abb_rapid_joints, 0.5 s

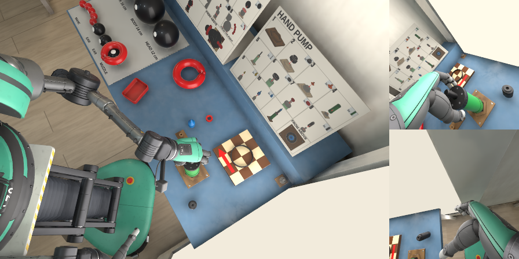R joints -36 -5 -18 139 -23 -72 107, 321 -115 941, 52 55 -65, 21 -82 -52, 96, tips 15 -12 123, 21 106 124, 4 106 125, -13 107 122, -28 104 102. L joints 11 27 -29 116 2 -85 49, 448 162 940, 0 -1 -100, -97 -24 0, 63, tips 15 -7 124, 24 -86 125, 7 -86 125, -10 -41 66, -22 -39 60. Torso joints 386. Camera 474 12 1759, -3 30 -95, 100 10 0
T_ROB_R: MoveAbsJ [-35.6,-5.3,-17.9,139.1,-23.0,-72.2,106.7], vmax, fine, tool0;
T_ROB_R: g_MoveTo 96.0;
T_ROB_R: Set_thumb [15.0,-12.0,123.1];
T_ROB_R: Set_index [21.1,105.7,124.2];
T_ROB_R: Set_middle [4.0,106.3,125.3];
T_ROB_R: Set_ring [-12.5,106.7,121.6];
T_ROB_R: Set_little [-28.1,104.4,102.2];
T_ROB_L: MoveAbsJ [10.6,27.1,-29.1,116.4,2.0,-84.6,49.0], vmax, fine, tool0;
T_ROB_L: g_MoveTo 63.1;
T_ROB_L: Set_thumb [14.9,-7.4,124.4];
T_ROB_L: Set_index [24.0,-85.5,125.3];
T_ROB_L: Set_middle [6.7,-85.6,125.2];
T_ROB_L: Set_ring [-9.9,-40.6,65.7];
T_ROB_L: Set_little [-21.6,-38.7,59.7];
Set_torso [385.8];

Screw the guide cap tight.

T_ROB_R: MoveAbsJ [-35.6,-5.4,-18.0,139.3,-23.0,-72.4,106.6], vmax, fine, tool0;
T_ROB_R: Set_thumb [14.9,-12.0,123.1];
T_ROB_L: MoveAbsJ [18.3,4.0,-28.4,99.2,-27.9,-114.8,85.5], vmax, fine, tool0;
T_ROB_L: g_MoveTo 63.3;
T_ROB_L: Set_thumb [15.2,-7.3,124.4];
T_ROB_L: Set_index [24.0,-85.7,125.3];
T_ROB_L: Set_middle [6.7,-85.5,125.2];
T_ROB_L: Set_ring [-10.0,-40.6,65.4];
T_ROB_L: Set_little [-21.4,-38.7,59.8];
Set_torso [384.9];
